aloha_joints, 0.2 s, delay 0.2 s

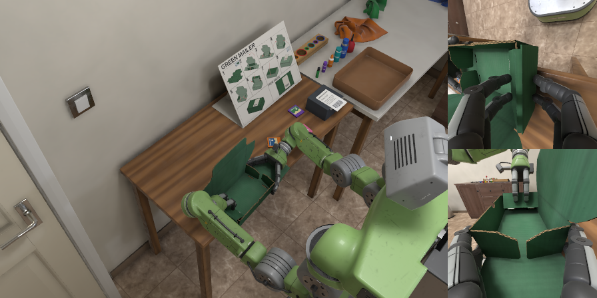R joints 18 10 44 22 122 -134 32, 528 -100 812, -3 97 -22, 100 3 0, 126, tips 19 -84 142, 18 83 144, -18 79 144, -18 -76 146. L joints 4 -13 77 40 78 -128 -39, 518 95 822, 2 -52 -85, -3 85 -52, 34, tips 18 25 146, 18 -26 147, -18 -25 147, -18 26 146. Torso joints 620. Base. Camera -10 659 2182, 42 -45 -79, -72 -69 0
[0.067, -0.234, 1.350, 0.691, 1.366, -2.241, -0.673, 0.27, 0.018, 0.025, 0.146, 0.018, -0.026, 0.147, -0.018, -0.025, 0.147, -0.018, 0.026, 0.146, 0.312, 0.181, 0.775, 0.386, 2.133, -2.342, 0.560, 1.00, 0.019, -0.084, 0.142, 0.018, 0.083, 0.144, -0.018, 0.079, 0.144, -0.018, -0.076, 0.146, 0.620, 0.000, 0.000, 0.000]

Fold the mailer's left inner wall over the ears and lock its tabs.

[-0.047, -0.230, 1.358, 0.720, 1.155, -2.260, -0.593, 0.00, 0.018, 0.005, 0.139, 0.018, 0.005, 0.133, -0.018, 0.006, 0.133, -0.018, -0.004, 0.134, 0.312, 0.180, 0.776, 0.387, 2.133, -2.341, 0.560, 1.00, 0.019, -0.084, 0.142, 0.018, 0.078, 0.146, -0.018, 0.074, 0.146, -0.018, -0.070, 0.148, 0.620, 0.000, 0.000, 0.000]
